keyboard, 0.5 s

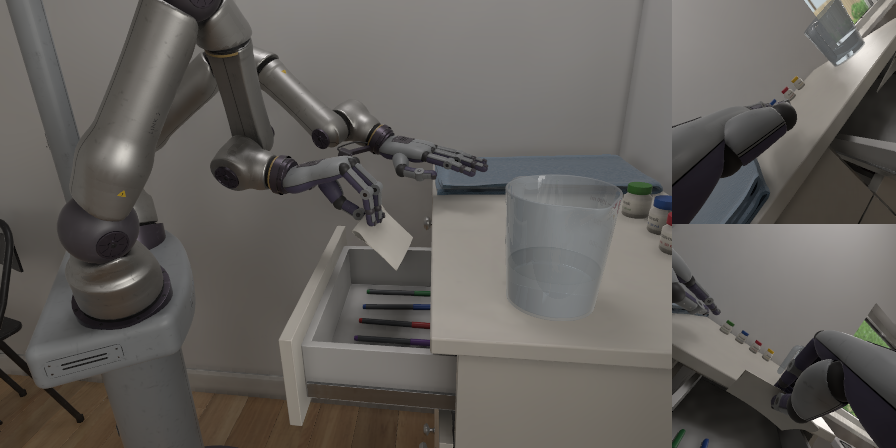R 44 264 704, 63 74 -23, 70 -67 -26, 0, tips 16 42 137, 23 56 138, 6 57 138, -12 54 134. L 179 305 896, 40 90 -16, -72 42 56, 50, tips 59 -98 79, 33 -159 105, 6 -170 111, -22 -160 106. Camera 450, -3 36 93, 100 7 0

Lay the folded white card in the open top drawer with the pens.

R> a2 r1 s1
